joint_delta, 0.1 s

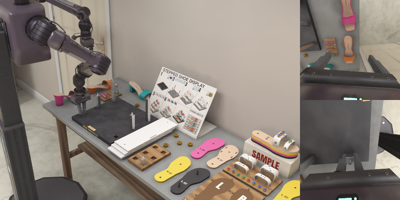R joints 53 15 -107 88 -60 -35 59, 299 -15 47, 1 0 -100, -98 -17 -1, 19. L joints 105 48 -125 97 -65 7 137, 493 280 268, 0 0 -100, 0 100 0, 110. Torso joints 928. Base. Camera -384 -1735 1106, 50 73 -48, 83 -56 1

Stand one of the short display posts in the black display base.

R495491497483504501494481 L501500500502499499502500 B500500500
